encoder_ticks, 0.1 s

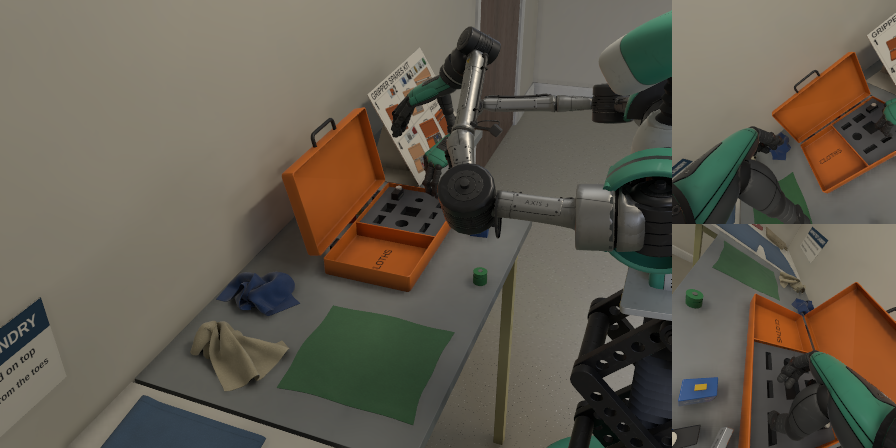R joints 55 59 -54 77 100 -62 -56, 545 -325 901, 2 -1 -100, 51 86 0, 40, tips 15 19 125, 24 75 125, 7 74 126, -10 40 66, -21 39 59. L joints 89 8 -58 93 46 -110 65, 495 -53 1185, 0 -1 -100, -100 0 0, 96, tips 15 12 123, 21 -106 124, 4 -106 125, -13 -107 122, -28 -104 102. Torso joints 297. Base. Camera 25 1323 1838, 39 -77 -51, -91 -42 -6
2676,2720,1433,2919,3190,1339,1414,40,15,19,125,24,75,125,7,74,126,-10,40,66,-21,39,59,3063,2139,1391,3108,2576,792,2783,96,15,12,123,21,-106,124,4,-106,125,-13,-107,122,-28,-104,102,297,0,0,2048

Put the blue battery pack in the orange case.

2665,2728,1443,2931,3229,1280,1317,40,15,19,125,24,75,125,7,74,126,-10,40,66,-21,39,60,3063,2139,1391,3108,2575,792,2783,96,15,12,123,21,-106,124,4,-106,125,-13,-107,122,-28,-104,102,297,0,0,2048
